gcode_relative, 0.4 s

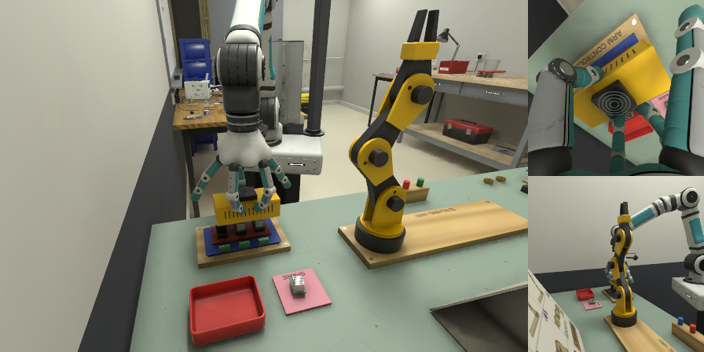R 521 41 905, 0 0 -100, 91 41 0, 55, tips 0 -37 146, 100 -32 140, 16 31 145, -16 31 145, -100 -32 139. Base. Camera 983 153 1188, -89 -14 -44, -15 99 -1

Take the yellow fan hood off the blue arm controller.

G91 G1 X-61.0 Y66.3 Z1.2 A0.1 B-0.1 C-0.3 S40.8
M100 (thumb) 0.0 -0.9 0.3
M100 (index) -1.8 0.6 0.1
M100 (middle) 4.2 -1.7 0.5
M100 (ring) -4.3 -1.7 0.6
M100 (little) 6.1 2.1 3.1
